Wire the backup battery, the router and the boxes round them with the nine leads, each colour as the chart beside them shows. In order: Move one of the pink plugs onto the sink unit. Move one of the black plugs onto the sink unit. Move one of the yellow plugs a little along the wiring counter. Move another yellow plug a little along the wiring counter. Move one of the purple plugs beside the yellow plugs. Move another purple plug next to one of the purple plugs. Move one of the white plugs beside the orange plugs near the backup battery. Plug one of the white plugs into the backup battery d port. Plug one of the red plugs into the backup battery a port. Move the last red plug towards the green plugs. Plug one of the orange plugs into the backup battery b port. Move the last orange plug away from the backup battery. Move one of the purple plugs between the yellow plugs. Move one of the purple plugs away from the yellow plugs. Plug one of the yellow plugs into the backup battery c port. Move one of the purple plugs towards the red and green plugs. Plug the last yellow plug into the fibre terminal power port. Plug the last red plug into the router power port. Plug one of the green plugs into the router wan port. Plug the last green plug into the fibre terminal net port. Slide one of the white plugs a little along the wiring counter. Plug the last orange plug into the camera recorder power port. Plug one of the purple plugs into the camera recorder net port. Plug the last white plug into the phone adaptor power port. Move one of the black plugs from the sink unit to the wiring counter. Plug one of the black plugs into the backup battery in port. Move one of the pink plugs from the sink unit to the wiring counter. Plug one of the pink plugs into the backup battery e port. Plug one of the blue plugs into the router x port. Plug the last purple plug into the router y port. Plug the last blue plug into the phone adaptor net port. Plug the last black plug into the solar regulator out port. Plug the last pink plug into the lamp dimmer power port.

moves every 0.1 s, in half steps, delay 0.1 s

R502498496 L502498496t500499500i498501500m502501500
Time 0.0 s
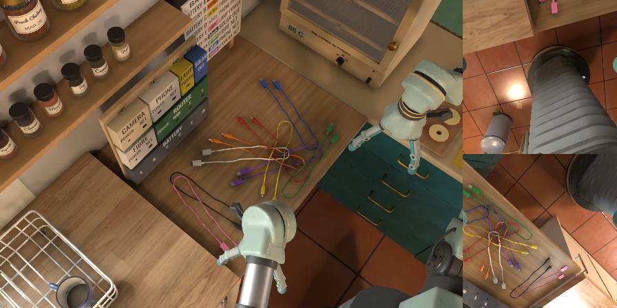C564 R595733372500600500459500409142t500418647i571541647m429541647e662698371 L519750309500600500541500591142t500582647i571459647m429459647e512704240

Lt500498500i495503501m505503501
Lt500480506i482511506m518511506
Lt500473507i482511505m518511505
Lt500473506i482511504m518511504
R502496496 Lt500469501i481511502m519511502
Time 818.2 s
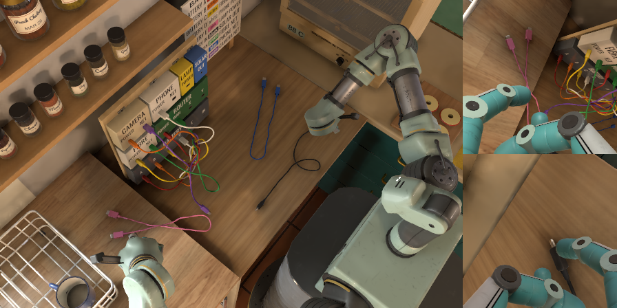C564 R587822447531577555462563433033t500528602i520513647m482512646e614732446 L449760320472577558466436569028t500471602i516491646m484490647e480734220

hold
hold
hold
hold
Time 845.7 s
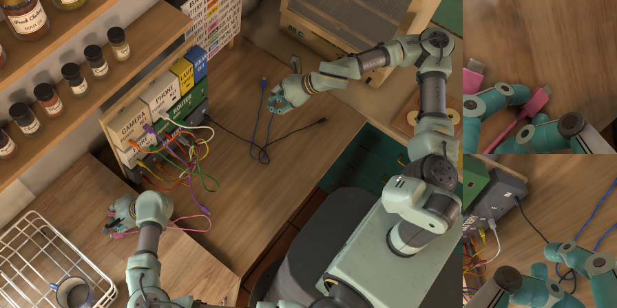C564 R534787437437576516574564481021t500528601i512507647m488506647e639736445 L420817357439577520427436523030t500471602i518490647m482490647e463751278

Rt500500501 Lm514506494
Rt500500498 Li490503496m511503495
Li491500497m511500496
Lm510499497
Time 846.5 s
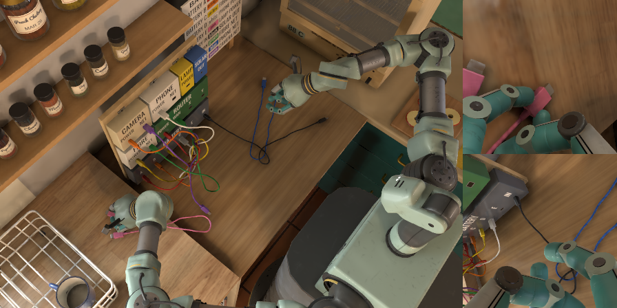C564 R534787437438576516574564481021t500528600i512507647m488506647e639736445 L420817357439577520427436523024t500471602i514493646m486494646e463752278

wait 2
Rt500500501
Rt500500498
Rt500499498
R502498499500498500500 L502496499
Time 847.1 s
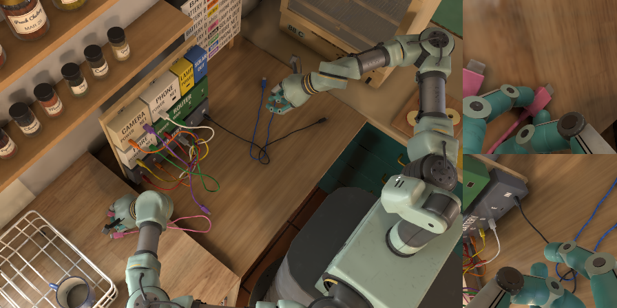C564 R534787437438576516574564481021t500528601i512507647m488506647e639736445 L420817357439577520427436523024t500471602i514493646m486494646e463751278

R500498500500494500500 L500492497
R503500503500488500500 L500484497
R502504506500476500500t500501501 L500472497
R502506509500468500500 L503456497501504502500
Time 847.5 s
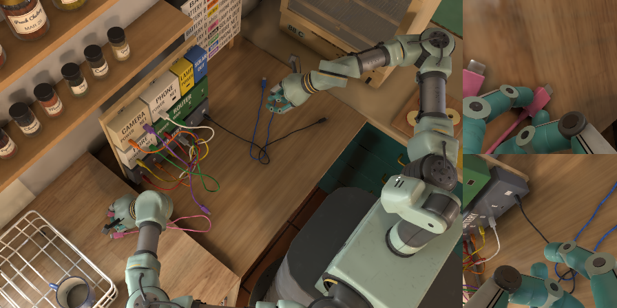C564 R534787437437577512575564485021t500527600i512507647m488506647e640737445 L420816357439577519427436523024t500471602i514492646m486493647e463751278

R503508513500460500500t500501502 L509440495500510500500
R503508513500456500500 L516424491500518500500
R504508515500454500500 L524408485500526500500
R502508514500452500500t500500498e491502502 L532396479500534500500
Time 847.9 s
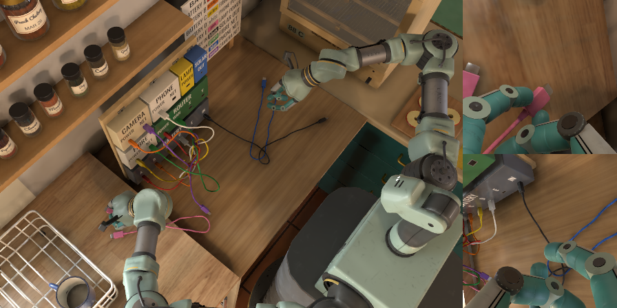C564 R534789439436577497577564502021t500528602i512507647m488506647e643738445 L422806356441577524429436529024t500471602i514492646m486493647e462745273

R502508514501452502500t500499498 L539386475500542500500
R500508513501452502500 L544382471500548500500
R500510513501456502500 L548380467500550500500
R501508510500460500500 L550380463502552499500e519450416
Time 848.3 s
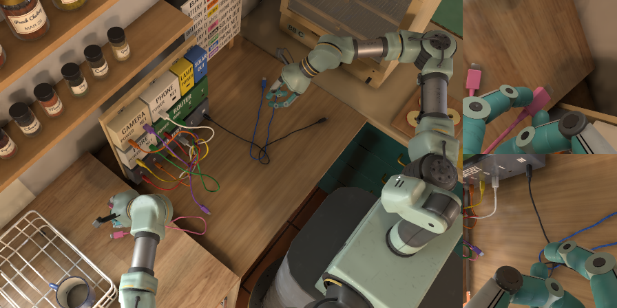C564 R535791441439577481574564522021t500528600i512507647m488506647e641739445 L429788353448577538438436545025t500471602i514492646m486493647e464737260

R501504507500468500500t500500501 L552380459502552499500
R501500504501478502500t500501501 L554384455502552499500
R501498502501488502500t500501502 L555388451500552500500
L557392450500552500500
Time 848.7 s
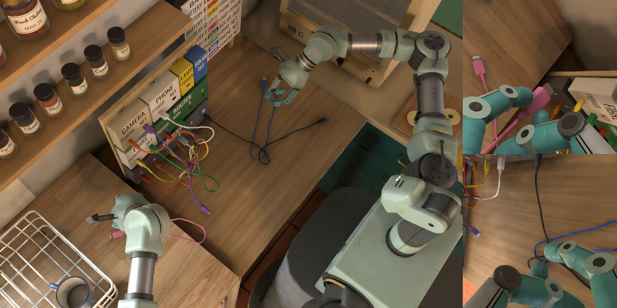C564 R534792442442577473569564533021t500528601i512507647m488506647e638740446 L437769347461576551454435561025t500471602i514492646m486493647e468730246

L557396447500552500500
Rt500500498 L562398446500552497500
R502498499t500499498 L565402443500552497500
L567406443499552498500
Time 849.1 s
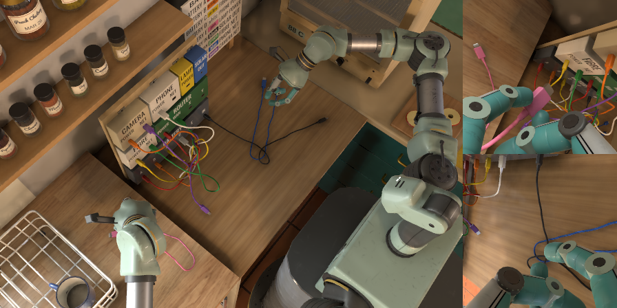C564 R534792442442577472569564533021t500528601i512507647m488506647e638740446 L447753338477577560472436571024t500471602i514492646m486493647e472727236

L573410444500552500500
L577414446500552500500
Rt500500501 L581418447500552500500
Rt500501501 L588422452500552500500
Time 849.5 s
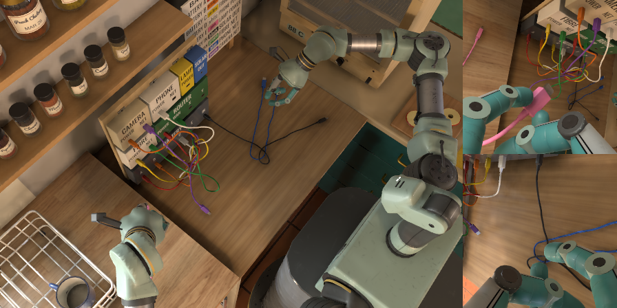C564 R534792442442577472569564533021t500528600i512507647m488506647e638740446 L459739330494576564493436576025t500471602i514492646m486493647e475725230

Rt500501502 L593428458500552500500e512476490
L598434465500552500500
L603438474499552498500
Rt500500498 L607444481499552498500
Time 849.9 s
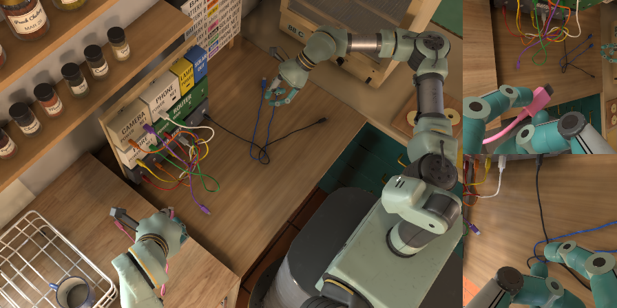C564 R534792442442577472569564533021t500528603i512507647m488506647e638740446 L475729324512577563515436575024t500471602i514492646m486493647e477721228

L612448490499552498500
Rt500499498 L612454500502552499500
L616458510502552499500
L617464522500550500500
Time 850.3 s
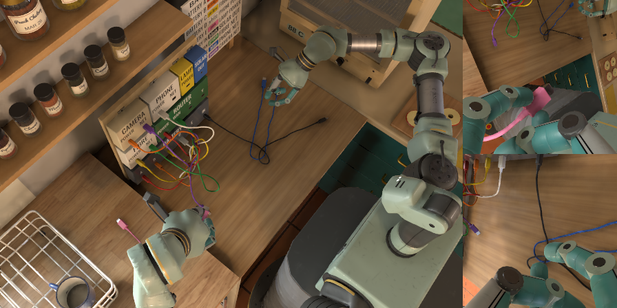C564 R534792442442577472569564533021t500528600i512507647m488506647e638740446 L493721323530576557536435568025t500471602i514492646m486493647e477717233

Rt500500501 L619470536499544498500e488454567
L621476550499538498500e490450579
Rt500501502 L620482569502532499500e491448591
L618490581502526499500e492448606
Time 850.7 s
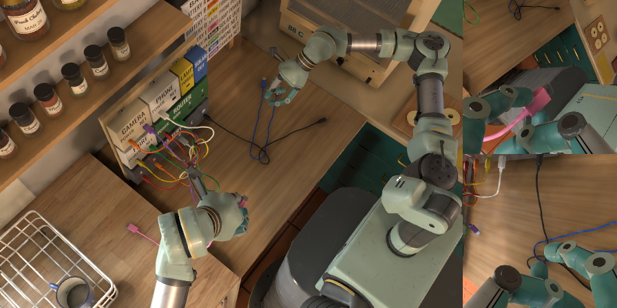C564 R534792442442577472569564533021t500528601i512507647m488506647e638740446 L512717331542577548550436558024t500471602i514492646m486493647e475709244

L613496594502520499500
Rt500500498 L602500597500514500500
Rt500499498 L587502594500512500500
L574504584502510499500
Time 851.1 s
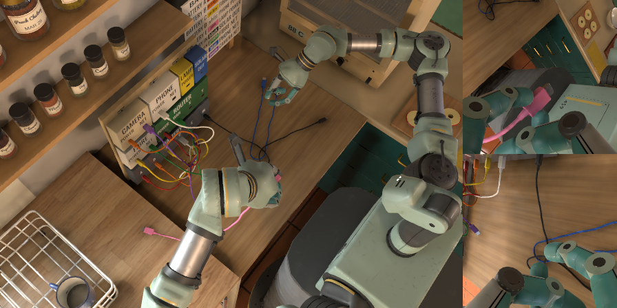C564 R535792443442577472569564533021t500528601i512507647m488506647e638740446 L529717346546577544556436553025t500471602i514492646m486493647e475701262

L559506573
L546504558502504499500
Rt500500501 L533502543502504499500
L522502529
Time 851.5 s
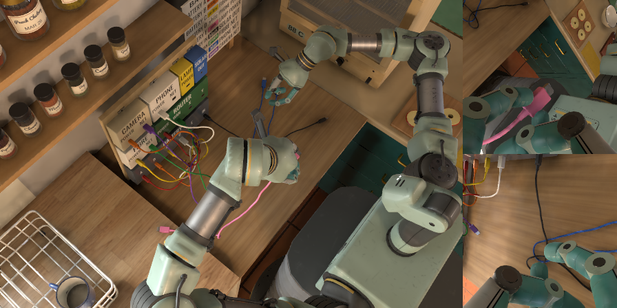C564 R535792443442577472569564533021t500528600i512507647m488506647e638740446 L537718357548577542557436551025t500471602i514492646m486493647e476698275

Rt500501502 L514502517
L508500509
hold
Rt500500498
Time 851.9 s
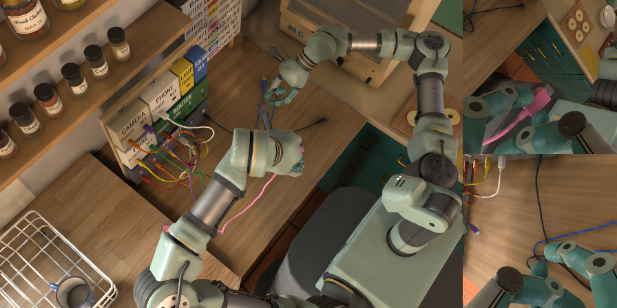C564 R535792443442577472569564533021t500529602i512507647m488506647e638740446 L539718360549576542558436550024t500471602i514492646m486493647e476697279

Rt500499498
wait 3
Rt500500501
hold
Rt500501502 L500498494
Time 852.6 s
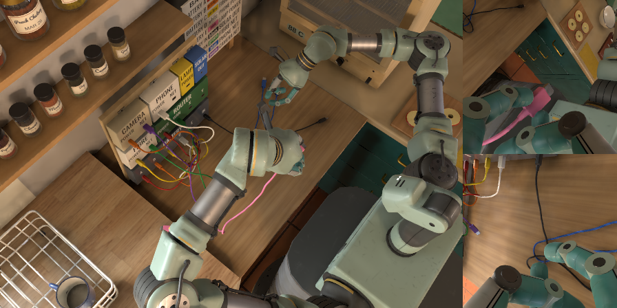C564 R535792443442577472569564533021t500528601i512507647m488506647e638740446 L539718360549576542557435550024t500471602i514492646m486493647e476697279

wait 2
Rt500500498
hold
Rt500499498
hold
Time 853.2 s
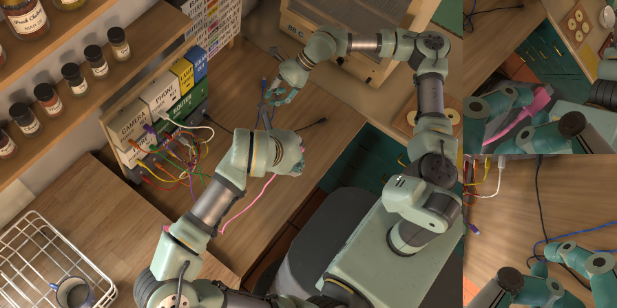C564 R535792443442577472569564533021t500528600i512507647m488506647e638740446 L539718360549576542557435550025t500471602i514492646m486493647e476697278

L504494499
Rt500500501 L508488504
L518476516e516478523
Rt500501502 L529466528
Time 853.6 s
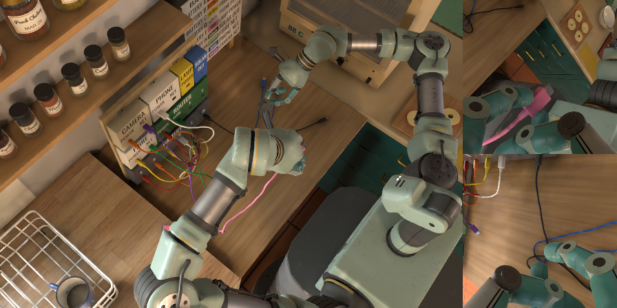C564 R535792443442577472569564533021t500528601i512507647m488506647e638740446 L540717361549576542557435550025t500471602i514492646m486493647e477696280

L544462549501500502500
L559464568
Rt500500498 L572480586
Rt500499498 L578500596
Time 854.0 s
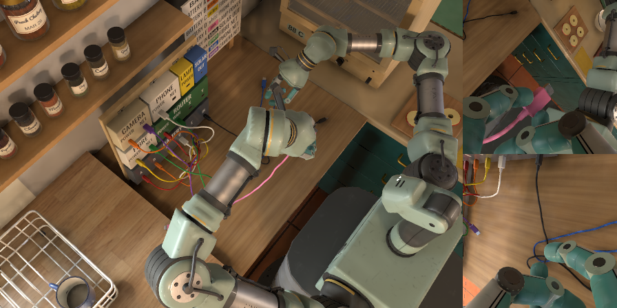C564 R535792443442577472569564533022t500529602i512507647m488506647e638740446 L548712371549577542558436550024t500471602i514492646m486493647e483690290

L579532598
L575560596500500500500
L569586586
Rt500500501 L560606575
